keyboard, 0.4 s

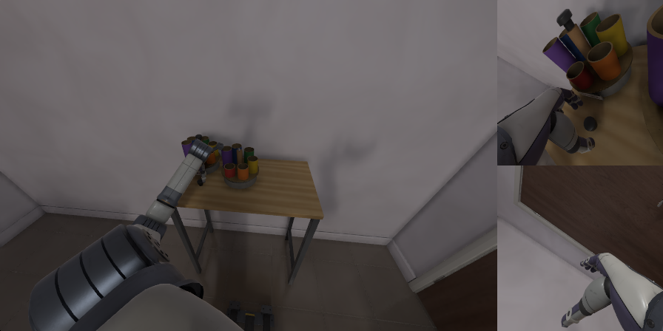R 502 176 123, 22 -11 97, 97 -5 -22, 96, tips 15 -12 123, 21 106 124, 4 106 125, -13 107 122, -28 104 102. L -243 529 618, 0 100 0, 69 0 -72, 68, tips 15 -5 124, 24 -88 125, 7 -88 125, -10 -40 66, -21 -39 60. Head 41 37. Camera 588, 0 60 80, 100 0 0

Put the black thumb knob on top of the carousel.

L> f27 x13 thumb 0 -7 0 index 0 8 0 middle 0 8 0
